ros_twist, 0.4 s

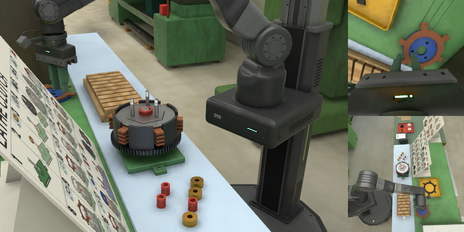R 547 -335 42, 0 0 -100, 19 -98 0, 25. Base. Camera 1024 593 429, -64 -64 -43, -71 70 0

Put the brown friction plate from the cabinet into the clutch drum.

twist: {linear: {x: 0.001, y: 0.002, z: -0.002}, angular: {x: 0.00, y: 0.00, z: 0.00}}
gripper: {position: 0.025}
cmd_vel: {linear: {x: 0.000, y: 0.000}, angular: {z: 0.000}}
